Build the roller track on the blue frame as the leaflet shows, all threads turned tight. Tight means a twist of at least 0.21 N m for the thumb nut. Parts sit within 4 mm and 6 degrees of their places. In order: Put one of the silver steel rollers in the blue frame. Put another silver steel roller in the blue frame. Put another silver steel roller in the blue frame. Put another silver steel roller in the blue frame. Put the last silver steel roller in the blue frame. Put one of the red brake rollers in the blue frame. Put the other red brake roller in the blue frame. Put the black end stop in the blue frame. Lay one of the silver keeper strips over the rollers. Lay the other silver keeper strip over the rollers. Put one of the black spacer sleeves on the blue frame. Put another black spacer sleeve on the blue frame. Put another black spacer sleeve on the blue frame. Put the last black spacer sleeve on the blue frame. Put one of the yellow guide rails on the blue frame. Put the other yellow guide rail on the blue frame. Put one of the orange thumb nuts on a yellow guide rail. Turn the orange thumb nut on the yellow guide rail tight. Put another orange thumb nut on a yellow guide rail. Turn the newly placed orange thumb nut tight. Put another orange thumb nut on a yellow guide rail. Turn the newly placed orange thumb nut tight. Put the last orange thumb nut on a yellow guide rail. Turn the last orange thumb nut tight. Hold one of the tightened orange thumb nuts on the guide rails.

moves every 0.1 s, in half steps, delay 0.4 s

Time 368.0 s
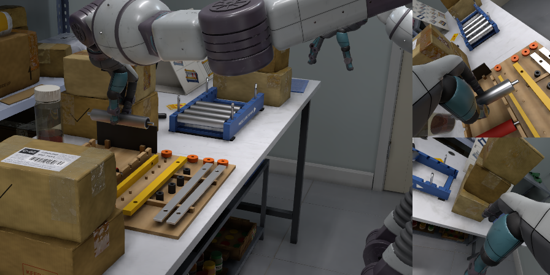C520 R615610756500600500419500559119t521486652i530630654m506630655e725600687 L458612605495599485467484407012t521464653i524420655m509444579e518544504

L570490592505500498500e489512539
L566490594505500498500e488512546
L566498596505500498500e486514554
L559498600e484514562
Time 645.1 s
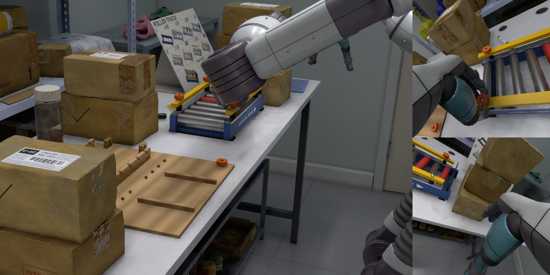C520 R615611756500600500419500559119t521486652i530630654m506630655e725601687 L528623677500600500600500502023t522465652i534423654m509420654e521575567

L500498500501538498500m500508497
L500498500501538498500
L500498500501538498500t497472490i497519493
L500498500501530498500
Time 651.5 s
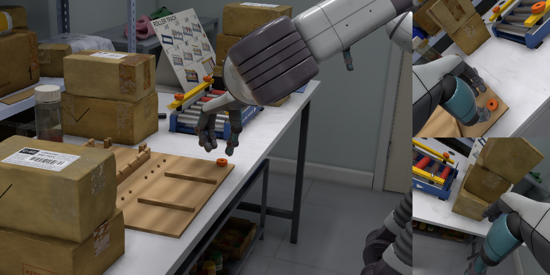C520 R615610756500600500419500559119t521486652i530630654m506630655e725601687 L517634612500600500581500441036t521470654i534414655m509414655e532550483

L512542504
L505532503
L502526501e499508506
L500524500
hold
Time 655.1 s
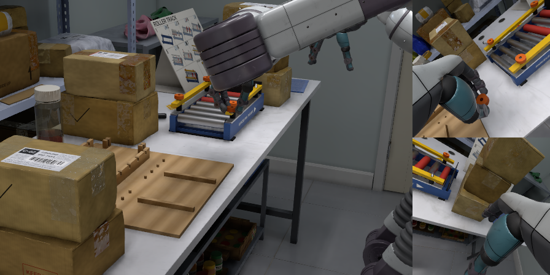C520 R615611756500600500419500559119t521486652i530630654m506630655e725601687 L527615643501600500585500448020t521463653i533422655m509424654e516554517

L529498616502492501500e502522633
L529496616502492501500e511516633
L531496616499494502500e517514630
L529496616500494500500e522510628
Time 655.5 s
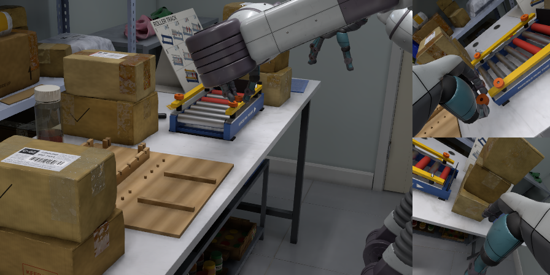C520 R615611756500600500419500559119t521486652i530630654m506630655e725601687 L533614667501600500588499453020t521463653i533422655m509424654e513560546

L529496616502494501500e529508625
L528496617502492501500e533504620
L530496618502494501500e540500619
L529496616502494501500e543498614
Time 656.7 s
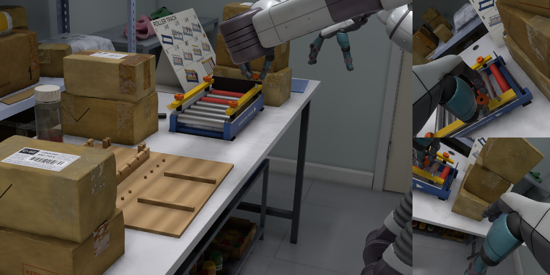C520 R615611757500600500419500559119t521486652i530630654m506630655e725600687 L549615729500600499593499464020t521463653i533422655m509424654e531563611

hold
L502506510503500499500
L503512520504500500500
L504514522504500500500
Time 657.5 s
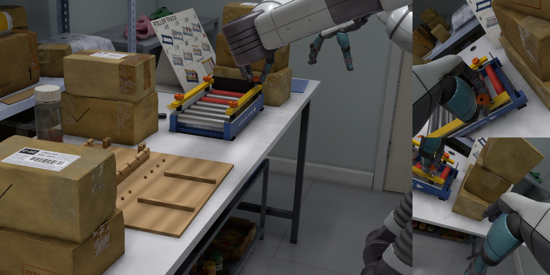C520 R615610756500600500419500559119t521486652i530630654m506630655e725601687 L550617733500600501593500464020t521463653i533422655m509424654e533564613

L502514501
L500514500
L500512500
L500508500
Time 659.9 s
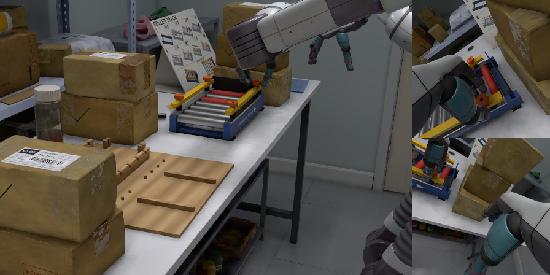C520 R615610756500600500419500559119t521486652i530630654m506630655e725601687 L550622735499600502593501464034t521470654i534415655m509416654e535567615

L537508528496498498500
L511508535496498498500
L466504532e507484522
L439502487m500504499e473488477
L448496435m500501500e452500435
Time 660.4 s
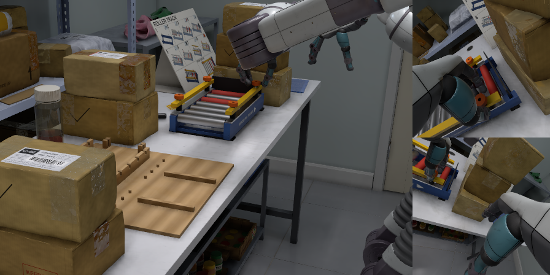C520 R615610756500600500419500559119t521486652i530630654m506630655e725601687 L553622738500600501594500465035t521469653i534416655m509412655e538567618

L492502419e462516434
L532502438t491493499e486518461
L559504503t495494499e520510522
L552502565t499498500e545498566
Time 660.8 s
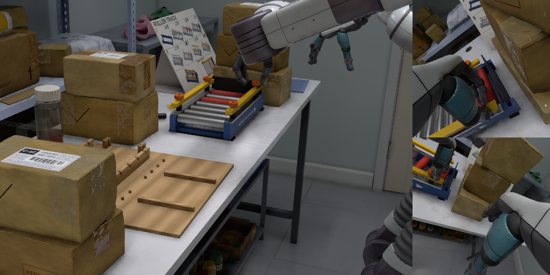C520 R615611757500600500419500559119t521486652i530630654m506630655e725601687 L547623739501600500594500465037t528472653i534416655m509415654e538565619

L512500582i500503499e540486567
L467500557t501501501i500507499e516482535
L441498492i500501499m500504499e479492480
L447496433e453504434
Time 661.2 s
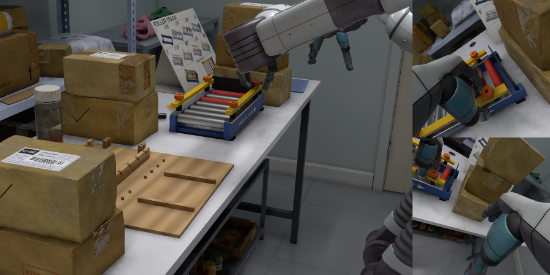C520 R614610756500600500419500559119t521486652i530630654m506630655e724601687 L552623732500600501594500466036t521468653i534409656m509415654e534568612

L492500418i500499500e460516433
L533502438t491493498e485518463
L560502506t496493498e520510522
L552504565t499498499e547498566
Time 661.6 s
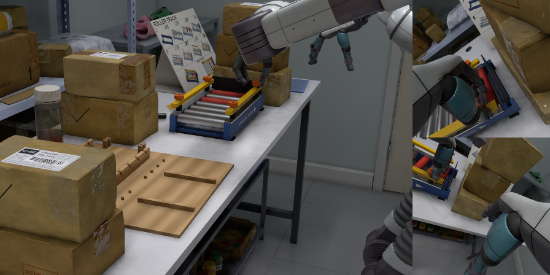C520 R615611757500600500420500559119t521486652i530630654m506630655e725601687 L547622737501600500594499465040t530476655i534416654m509415655e536566616

L512502582e540486567
L465500556i500507499e515482537
L441498492i500502500e479492480
L447496433e453504434
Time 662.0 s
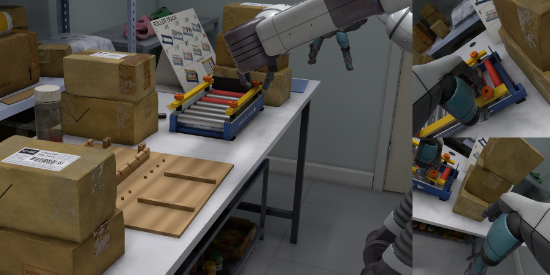C520 R614610756500600500419500559119t521486652i530630654m506630655e724601687 L552622732500600501594500466035t521468653i534409655m509415654e534568612

L492500418t498499500i500499500e460516433
L533502438e486518461
L560502506t496494499e520510522
L552502565t499498500e545496566
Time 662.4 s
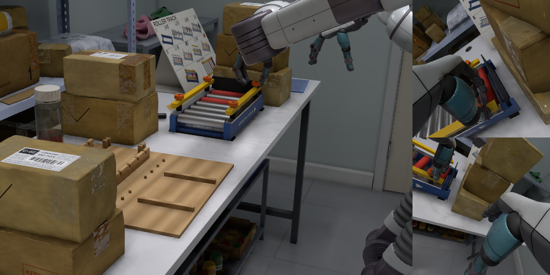C520 R615611757500600500420500559119t521486652i530630654m506630655e725601687 L547623739501600500594500465036t528472654i534416655m509415655e538565619

L513502581e540486567
L465498556t501500500i499507499e516480535
L441500492i500502500e479492480
L447498433e452504435
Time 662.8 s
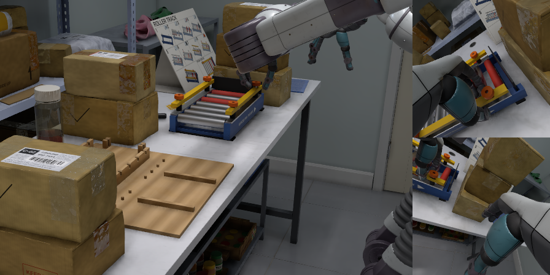C520 R614610756500600500419500559119t521486652i530630654m506630655e724601687 L552623732500600501594500466036t521469653i534409655m509415654e534568612

L492500418
L533502440
L560502506t495494499
L552502565497500501500t499499500e544494567
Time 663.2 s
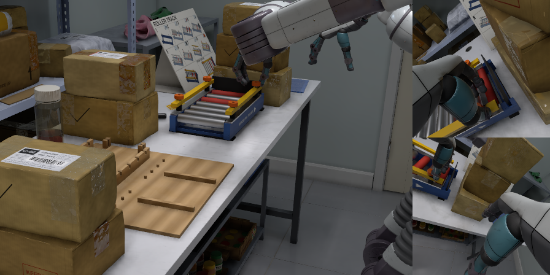C520 R615611757500600500420500559119t521486652i530630654m506630655e725601687 L547623737501600500594499465039t530475654i534416655m509415654e536566616

L512500582e537480568
L467500557i499506499e513478536
L441500492e478492478
L447496433e454504432
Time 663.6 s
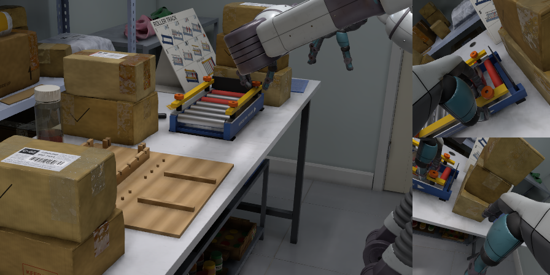C520 R614610756500600500419500559119t521486652i530630654m506630655e724601687 L553623734500600501594500466036t520468653i534410656m509414655e537568616

L492500419e461516431
L533502440t491493499i500499500e484518461
L560504506t496494499e520510519
L552502565t499498500e543496565
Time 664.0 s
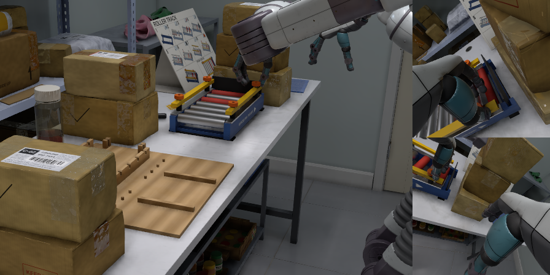C520 R615611757500600500420500559119t521486652i530630654m506630655e725601687 L547622737500600500594500465040t530475654i533416655m509415654e536566616

L512500582t501500500i501503499e539484565
L465500556i500507499e514484534
L441498492i500502500e478492478
L446498434e453504434
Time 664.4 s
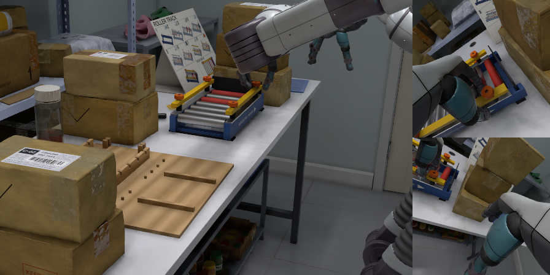C520 R614610756500600500419500559119t521486652i530630654m506630655e724601687 L552623732500600501594500466036t520469653i533409656m509415654e535568612

L481498427
L507502454t491493499
L523502489t495492499
Lt499497500
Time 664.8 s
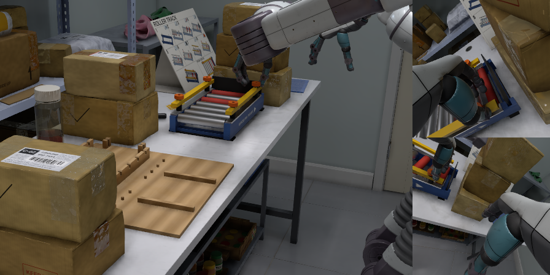C520 R615611757500600500420500559119t521486652i530630654m506630655e725601687 L547623737500600500594500465040t530476654i534416655m509415654e536566616

Lt500499500
Lt501501500
hold
hold
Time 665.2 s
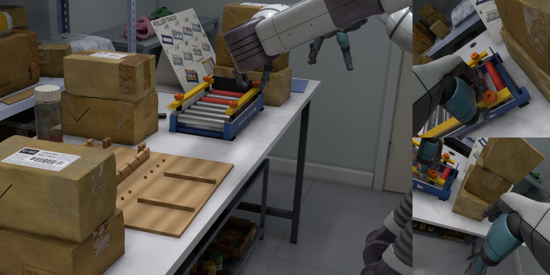C520 R615610756500600500419500559119t521486652i530630654m506630655e725601687 L548623731500600501594500465033t520469653i533416655m509415654e534568611

hold
L502500501
hold
hold
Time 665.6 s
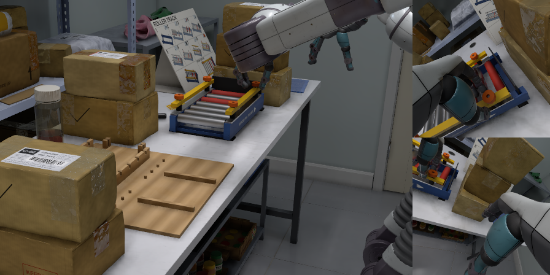C520 R615610756500600500419500559119t521486652i530630654m506630655e725601687 L548623731500600500594500465033t521469653i533416655m509415654e534568612

hold
L514500489
L530500486
L537502523e520500531
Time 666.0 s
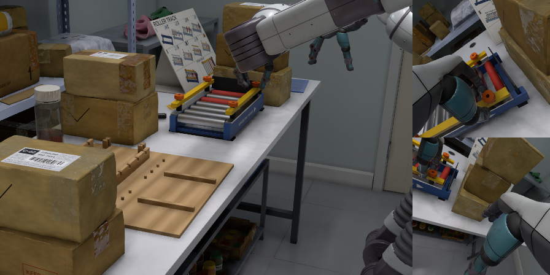C520 R615610756500600500419500559119t521486652i530630654m506630655e725601687 L548623731500600500594500465033t521469653i533416655m509415654e534568612

L533502568e539488565
L499500578i500507499e533482559
L459500549i500507499e508484524
L441500484i500501499e472494468
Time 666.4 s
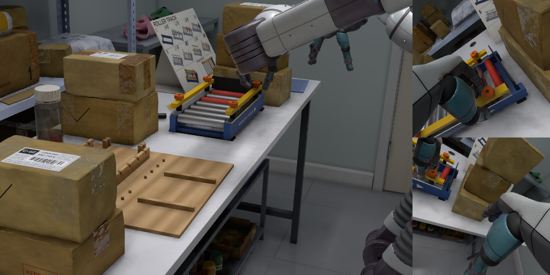C520 R615610756500600500419500559119t521486652i530630654m506630655e725601687 L552623731500600500594500466036t521469653i533409656m509415654e535569613

L453498429i500499500e453506429
L499500419e464516434
L537502449t492491498e490516470
L563502521e527508531
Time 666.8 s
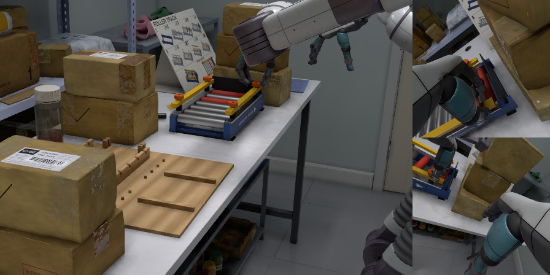C520 R616611757500600499420500559119t521486652i530630654m506630655e725601687 L548623740500600499594500465034t525470654i534417654m509415655e538566619

L545502575t500499500e546494568
L503500582i501504499e536484561
L459500546i500506499e508482524
L439498478i500502500e472492468
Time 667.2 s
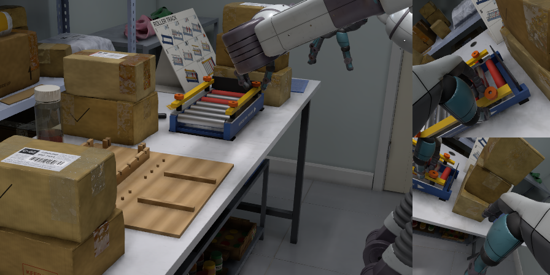C520 R615610756500600500419500559119t521486652i530630654m506630655e725601687 L550623729500600501594500465034t521469653i533414655m509415654e533568610

L454498427e453506429
L500500421i500499500e466518435
L538502452t492492498i500499500e490518470
L561502522t497496499e527508531
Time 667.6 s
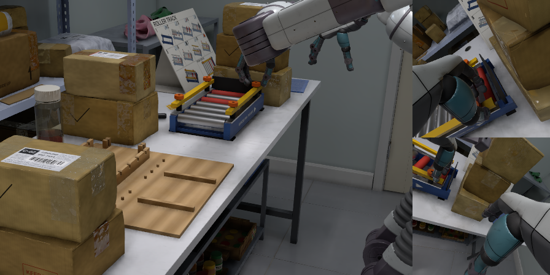C520 R615611757500600500419500559119t521486652i530630654m506630655e725601687 L548623740500600500594500465035t525471654i534416654m509415655e538565619

L544502572t499499500e545494570
L504502581t501500500i500505499e535484563
L459502546i500506499e508482524
L438498480i500501500e472492468
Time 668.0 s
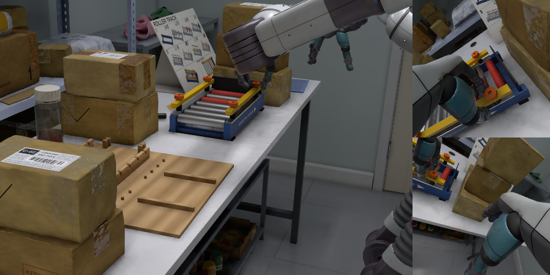C520 R615610756500600500419500559119t521486652i530630654m506630655e725601687 L551623729500600501594500465034t521469653i534414655m509415654e534568610

L453496429e453506429
L500502420t496498500e464518434
L539502450t491492499e490516470
L561502522e527506531
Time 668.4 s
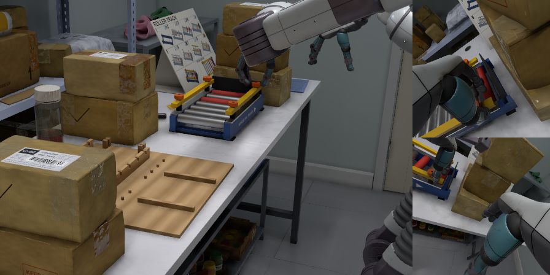C520 R615611757500600500419500559119t521486652i530630654m506630655e725601687 L549623741500600499594500465033t522469653i534416654m509415655e539566621

L543502574t499499500e545494570
L502500580t501500500e535484563
L459500546i500506499e508484524
L438496480i500501500e472492468
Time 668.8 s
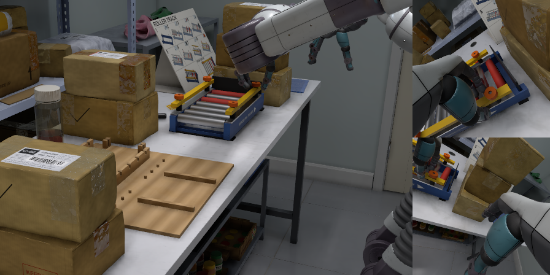C520 R615610756500600500419500559119t521486652i530630654m506630655e725601687 L551623729500600501594500465034t521469653i534414655m509415654e534568610

L454498427e453508429
L500500421e464516434
L538502452t491492499e490518470
L561502522t497496499e527508531
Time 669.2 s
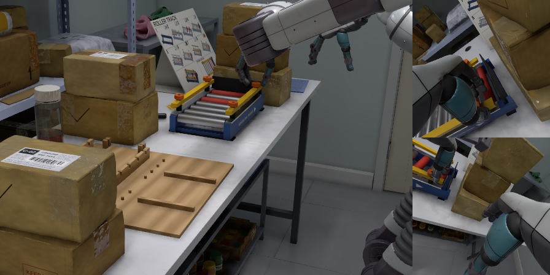C520 R615611757500600500419500559119t521486652i530630654m506630655e725601687 L549623741500600499594500465033t522469653i534416655m509415655e539566621

L544504572t500499500e546494568
L502502580e536482561
L459502546i500506498e508482524
L438498480i500501499e472494468
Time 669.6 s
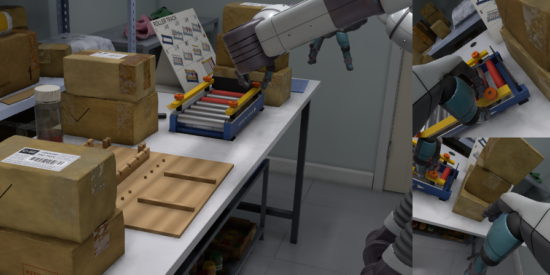C520 R615610756500600500419500559119t521486652i530630654m506630655e724601687 L551623730500600501594501466035t520469653i533411655m509415654e535569612

L450498430e452506431
L485500432i500499501
L508502462
L522500493t495495499
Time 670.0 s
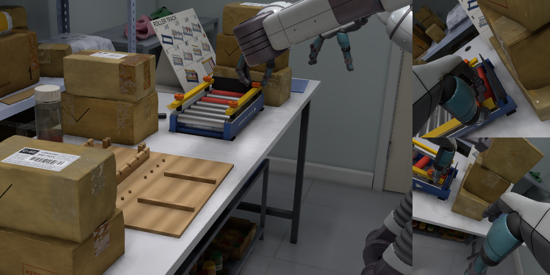C520 R615611757500600500419500559119t521486652i530630654m506630655e725601687 L549623741500600499594500465033t521469653i534416654m509415655e540566621

Lt499499500
hold
Lt501500500
L502500496
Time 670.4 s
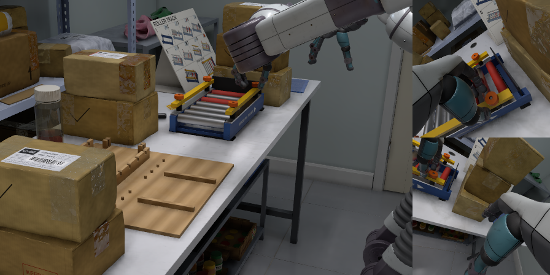C520 R615610756500600500419500559119t521486652i530630654m506630655e725601687 L547623731500600501594500465034t522469654i534415655m509415654e534568611

L515500488
L529502488
L536502527e520500531
L536502570e542490568
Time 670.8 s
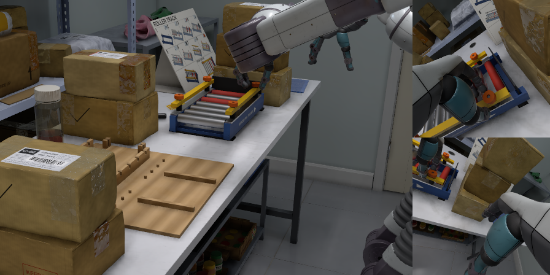C520 R615610756500600500419500559119t521486652i530630654m506630655e725601687 L548623731500600500594500465033t521469653i534415655m509415654e534568612

L513500567500490500500i500507498e542490564
L485498533501480498500i500507499e525496535
L478500495501474498500i500502500e510504507
L480500472500474500500i500499500
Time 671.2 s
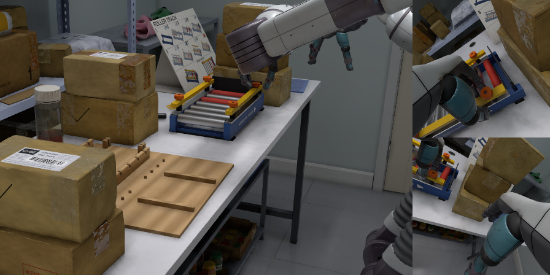C520 R615610756500600500419500559119t521486652i530630654m506630655e725601687 L552623733500600500594500466037t521469653i534408656m509415654e535569613

L489500474502484501500
Li500499500
L500500500499498502500
hold
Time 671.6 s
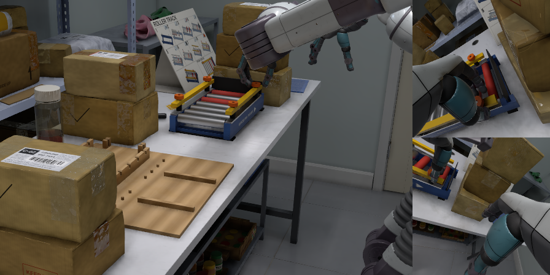C520 R615611757500600500419500559119t521486652i530630654m506630655e725601687 L551623738501600500598499479033t521469653i534417655m509415655e541568621

hold
L498498499t500498500i500502500m500502500
Lt500495500i500505500m500505500
Lt500495500i500505500
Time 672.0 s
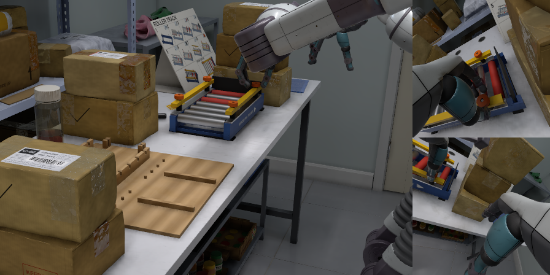C520 R615610756500600500419500559119t521486652i530630654m506630655e725601687 L550623735500600500599500485033t521469653i534415655m509415654e541569620

L500500500500502500500t500500499i500505500m500505500
L500500500500506500500t500501500i500505500m500505500
L498500499500512500500i500505500m500505500
L498500499501522498500i500506500m500505500
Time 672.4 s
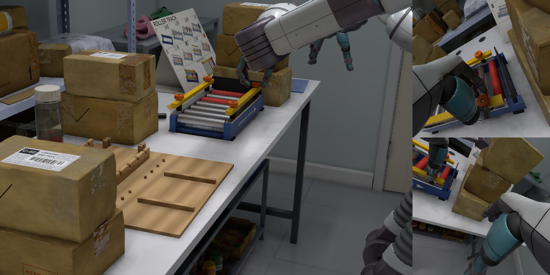C520 R615610756500600500419500559119t521486652i530630654m506630655e725601687 L550622735500600500599500485027t521467654i534419655m509419655e541569620

L501500498501532498500i500501500m500505500
L501500498500536500500m500505500e468486470
L503500499500538500500i499499499m500505500
L502500501501538498500t501491498i499507498m500503498
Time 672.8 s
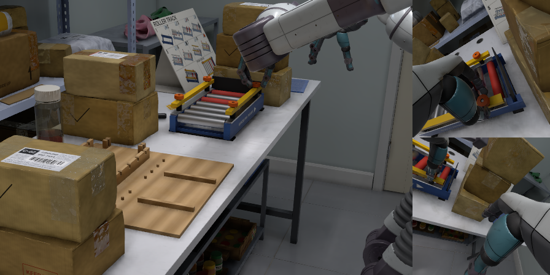C520 R615610756500600500419500559119t521486652i530630654m506630655e725601687 L550622735500600500597500476024t521468654i534423655m509425655e539568618

L503500499501538498500t502479495i498513497m500507496
L503500499501536498500t503469490i497519494m499512493
L502500501501538498500t502468489i497521493m499513493e473482473
L502500501501538498500
